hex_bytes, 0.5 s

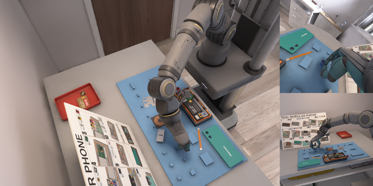R 110 632 248, 12 99 4, 32 0 -95, 0, tips 15 30 91, 15 47 92, 6 37 53. Base. Camera 1490, -3 81 59, 100 4 0

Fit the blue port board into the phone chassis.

81A7BD7247A87FEAF3FFF800800800800800800800800800800800800
